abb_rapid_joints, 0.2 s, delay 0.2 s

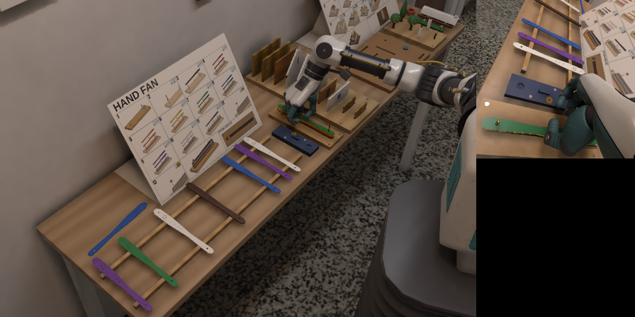R joints 14 55 85 85 -81 -52, 424 -462 823, -11 3 -99, 65 76 -4, 10, tips 17 29 107, 17 65 108, 7 43 74, -10 40 66, -22 39 59. Torso joints 324. Base. Camera 268 716 1866, 20 -67 -72, -96 -29 0
MoveAbsJ [13.5,55.0,84.8,84.8,-80.9,-52.5], vmax, fine, tool0;
g_MoveTo 9.8;
Set_thumb [17.1,29.2,106.7];
Set_index [17.5,64.8,107.8];
Set_middle [6.6,43.3,73.7];
Set_ring [-10.0,40.4,65.6];
Set_little [-21.6,39.5,59.4];
Set_torso [323.6];
Set_base [0.0,0.0,0.0];

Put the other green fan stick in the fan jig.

MoveAbsJ [6.8,49.8,100.8,64.3,-67.1,-22.0], vmax, fine, tool0;
g_MoveTo 9.3;
Set_thumb [17.1,28.5,106.7];
Set_index [17.5,63.8,107.8];
Set_ring [-10.0,40.4,65.7];
Set_little [-21.3,39.7,59.1];
Set_base [0.3,0.1,0.0];
